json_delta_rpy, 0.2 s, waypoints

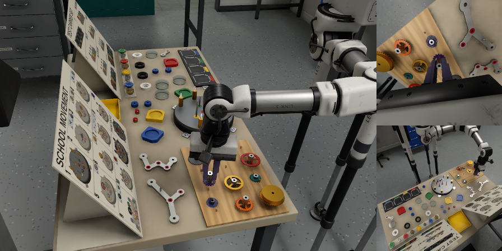R 696 274 68, 0 -1 -100, 95 -30 0, 12. Base. Camera 926 861 702, -21 -76 -61, -97 24 4

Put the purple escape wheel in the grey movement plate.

{"arm": {"position": {"x": -11.0, "y": -29.9, "z": 7.0}, "grip": 0.00}, "base": {"forward": -0.1, "left": 0.0, "turn_left": 0.0}}
